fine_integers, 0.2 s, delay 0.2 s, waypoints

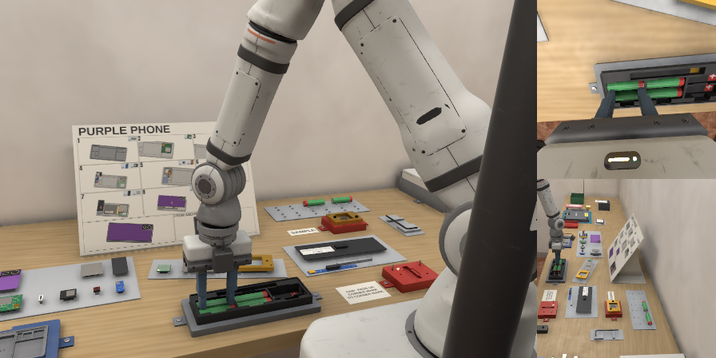R 358 274 838, 0 1 -100, 2 -100 -1, 40. Camera -317 445 1299, 89 -34 -32, -34 -94 5
35776,27410,83777,-31317,-251,23,3983

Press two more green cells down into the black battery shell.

35854,27419,82671,-31372,-330,7,3914
